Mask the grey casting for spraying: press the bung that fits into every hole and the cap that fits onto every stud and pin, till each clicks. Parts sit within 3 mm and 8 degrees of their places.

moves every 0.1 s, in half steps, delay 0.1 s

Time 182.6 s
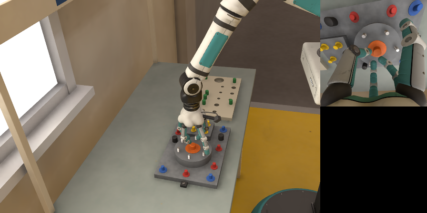C534 R519709503501600502402501481030t500476646i593470643m514519646r487518645l407469643e578563511

R526492609498494499500i514495490m501502501r498503501l485495489
R526498609i510497492l489497491
R526498609500496500500l493498494
R529498608502494501500i504499497
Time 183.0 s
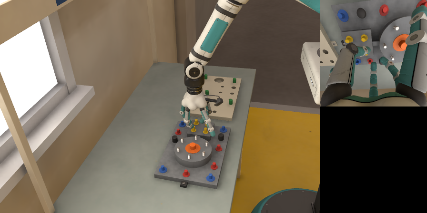C534 R524708526501600500403501477036t500474646i610464632m515521647r485521646l389464631e580560524

R529498608502494501500i502499498
R528498610500496500500l498499498
R526498609500496500500
R526500609500496500500
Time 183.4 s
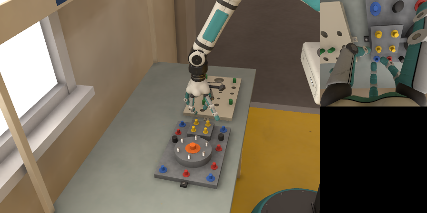C534 R530708550500600500404500473036t500474646i612463629m515521647r485521647l391465633e584559537

R526500609500496500500l496499496
R527500607502494501500
R526508601502494501500
R523518593500496500500l498499498
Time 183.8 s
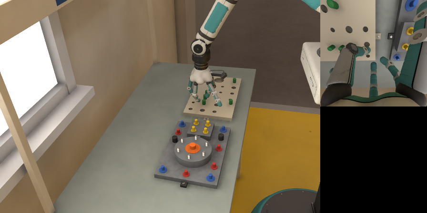C534 R535708574500600500405500469036t500474646i613463629m515521647r485521647l391465632e587562550

R518534570
R512544544502498501500
R505538519l496499496
R503526506
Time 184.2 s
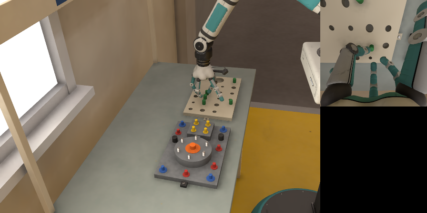C534 R538716587500600499405500467036t500474646i613463629m515521647r485521647l391464633e586569558

R503512499
R503502499l498499498
R501498498500498500500
hold
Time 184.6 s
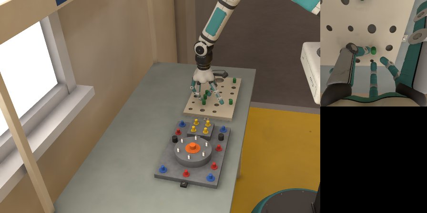C534 R538719587500600500406500467036t500474646i613463629m515521647r485521647l391465633e585570558

R503498499500500500500l496499496
R502500501t500501500m499498500r501499500
R502512501t500504500m497496500r503496500
R503526499
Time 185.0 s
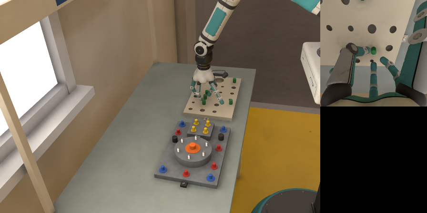C534 R538720587500600500406500467034t500475646i613463629m514520647r485520647l391465632e585571559

R503530499t500504500m497495500r503496500
R500524500t500504500m497495500r503496500
R503516499t500504500m497495500r503496500
R503510499t500504500m496495500r503496500
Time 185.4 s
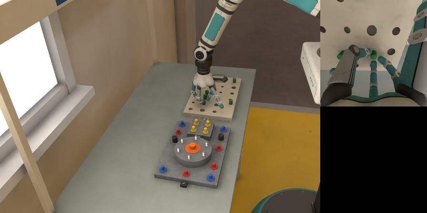C534 R538726587500600500406500467022t500480646i613463629m511515647r489516647l391465632e583575560

Rt500504500m496495499r503495499
Rt500504500m496495499r503495499
Rt500505500m496495500r503496500
Rt500501499m499499499r500500499
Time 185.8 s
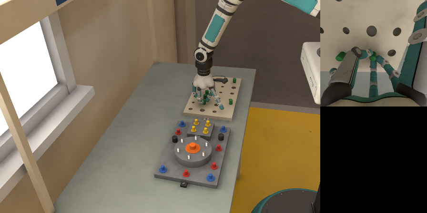C534 R538726587500600500406500467013t500484647i613463629m508510647r491512647l391465632e583576560

Rt500504497i498501502m498497497r502497497l498499498
Rt500505497i494502505m497496496r503496497l502500501
R501500498l504501503
Rt500505498i494502505l504502504
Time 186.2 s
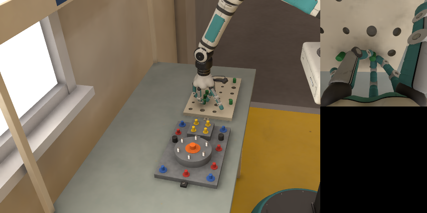C534 R538727587500600500406500467011t500485646i608465633m507510646r492511646l395465636e583576560

Ri494502505l502501502
Ri494502505
R503498499i494502504l501500501
Ri494502504
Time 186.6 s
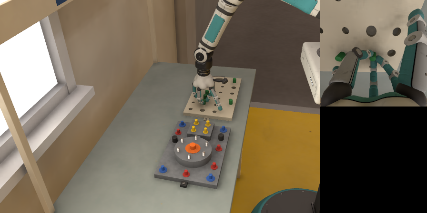C534 R538727587500600500406500467011t500485646i601467639m507510646r492511646l397467638e582576560

R503496499i494502504
R503490499i494502503
R501476498
R500454496
R497434480500502500500
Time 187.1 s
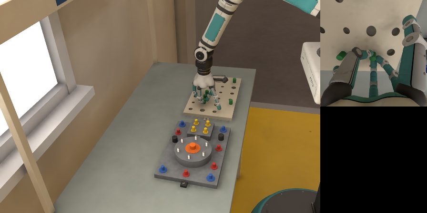C534 R538721587500600500406500467011t500485646i594470642m507510646r492511646l398467638e584572558

R493420459
R487424438500504500500
R481442419
R478464405498504499500
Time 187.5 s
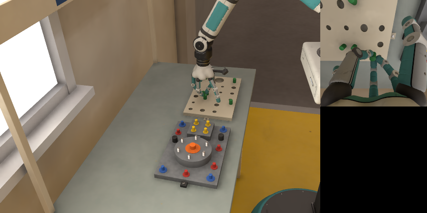C534 R536707577499600500405499469011t500485646i594470642m507510646r492511646l398467638e588560548

R477482398498504499500
R477492398500504500500
R477496398500504500500
R477498398498504499500
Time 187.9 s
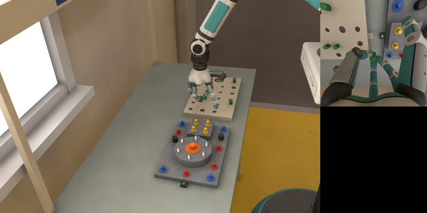C534 R530704554500600501404500472011t500485646i594470642m507510646r492511646l398467638e585557536

R477498398497504501500
R479498399499504502500
R479498399499504502500
R477498398498504499500
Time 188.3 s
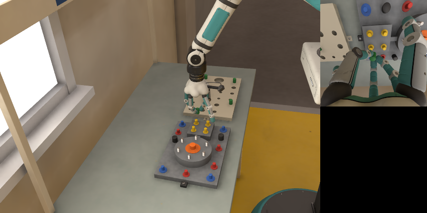C534 R525704532500600501403500475011t500485646i594470642m507510646r492511646l398467638e583557523

R477498398498504499500
R476500399
R478498400499504502500
R480500401
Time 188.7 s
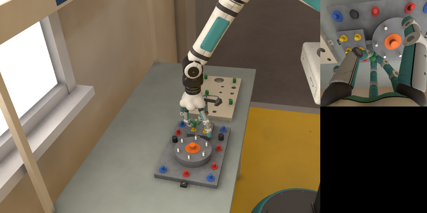C534 R519704509500600501403500478011t500485646i594470642m507510646r492511646l398467638e580560511

R479502406497504501500
R482506417
R485510432498504499500
R491510451500504500500
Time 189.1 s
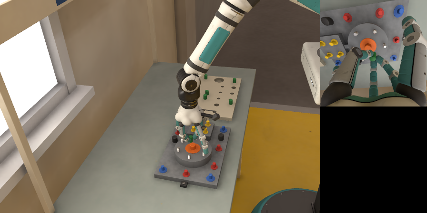C534 R515705489500600500402500480011t500485646i594470642m507510646r492511646l398467638e578565502

R495512472
R500508488
R501504498
hold
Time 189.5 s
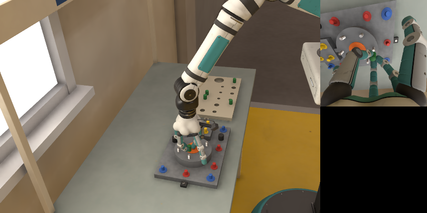C534 R513708483500600501402500482011t500485646i594470642m507510646r492511646l398467638e577567499

hold
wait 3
R503496504
hold
hold
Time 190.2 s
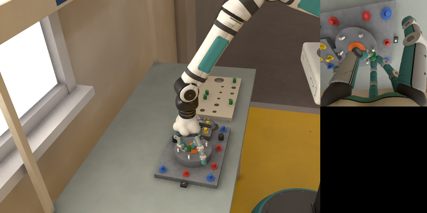C534 R513708484500600500402500482011t500485646i594470642m507510646r492511646l398467638e577567499

hold
R500508500506500494500
R498516499509500489500
R499518497508500491500
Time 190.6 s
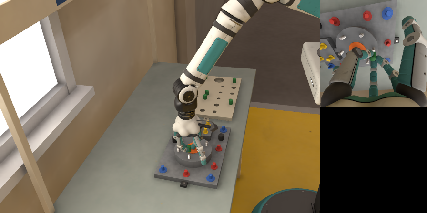C534 R513710483504600504402505482011t500485646i594470642m507510646r492511646l398467638e576571498

R503516499
R503512502
R503508504i500500501m498497498r502495497
R501506503
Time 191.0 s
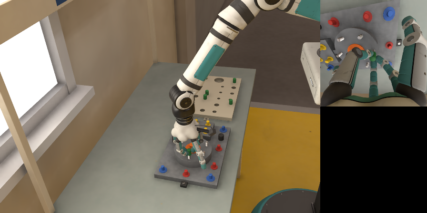C534 R513713483506600505402507482011t500485646i594469642m507510646r492511646l398467638e574574497

R502504501
hold
hold
hold
R503504502t500510494i502499499m495493496r505492495l499500499
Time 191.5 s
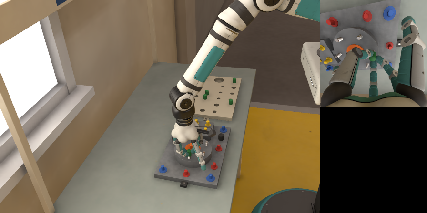C534 R513714483506600505402507482012t500485646i594470643m507510646r492511646l398467638e574574497

R503510502t500517490m491488492r509487491
R502514501t500520487i500500499m490485489r511484488l501500501
R502512501l505501503
R503512502i498501501
